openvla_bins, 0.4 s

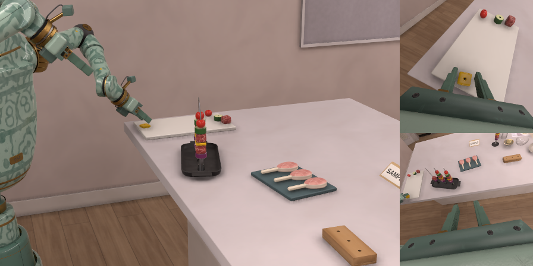R -290 -164 1589, 66 58 48, 38 28 -88, 34. L -207 -56 2346, 59 53 61, 58 25 -78, 40. Base. Camera 734, -1 -95 -32

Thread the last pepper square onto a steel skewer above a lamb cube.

128 128 128 128 128 128 79 128 135 131 128 128 128 94 128 128 128
